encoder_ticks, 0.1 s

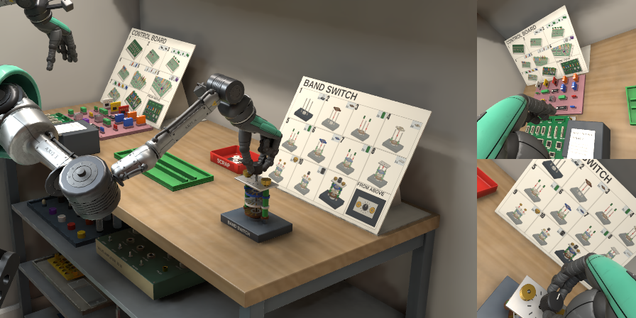R joints -44 54 88 97 72 -83 -4, 262 -701 992, 0 0 -100, 86 -50 0, 18, tips 15 32 124, 24 65 125, 6 64 125, -10 42 56, -22 42 51. L joints 121 13 -81 90 -105 96 -105, 506 -67 1128, 0 0 -100, -100 0 0, 96, tips 15 12 123, 21 -106 124, 4 -106 125, -13 -107 122, -28 -104 102. Torso joints 209. Base. Camera -1091 -1107 1525, 89 30 -34, 32 -95 1
1552,2663,3049,3148,2872,1105,2007,18,15,32,124,24,65,125,6,64,125,-10,42,56,-22,42,51,3428,2193,1131,3069,853,3137,854,96,15,12,123,21,-106,124,4,-106,125,-13,-107,122,-28,-104,102,209,0,0,2048

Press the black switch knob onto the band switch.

1555,2659,3046,3147,2875,1109,2006,3,16,44,120,23,59,123,6,58,123,-10,43,56,-21,41,51,3428,2193,1131,3069,853,3137,854,96,15,12,123,21,-106,124,4,-106,125,-13,-107,122,-28,-104,102,209,0,0,2048
